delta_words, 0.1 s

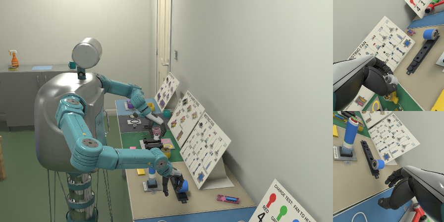R 38 787 1194, 0 100 0, 71 0 70, 44, tips 15 17 124, 23 76 125, 6 76 125. L -41 732 1643, 0 100 0, -100 0 6, 25, tips 15 -27 124, 23 -66 125, 6 -68 125. Base. Camera 920, 1 34 94, 100 -2 0

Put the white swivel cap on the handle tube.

R right 0 tipaway 0 open 1t500500500i500501500m500499500 L left 4 up 10 near 57 cw 4 close 15t502473490i498512497m500515494
